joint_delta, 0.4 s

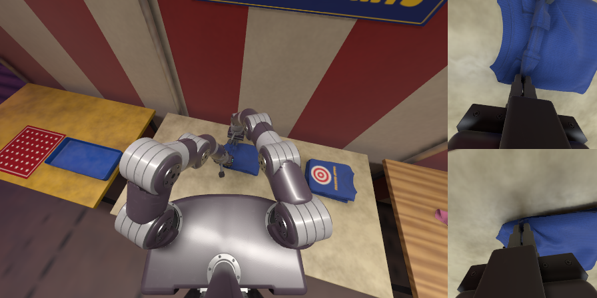R joints -13 83 13 45 0 39 29, 560 -71 34, 0 0 -100, -27 -96 0, 8. L joints -27 38 86 33 39 10 -24, 412 -21 35, 18 -22 -96, -25 -95 17, 7. Torso joints 853. Base. Head 0 60. Camera 10 0 912, 50 0 -87, 0 -100 0

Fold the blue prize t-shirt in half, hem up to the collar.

R500501499499500501499510 L501499501500500501499515
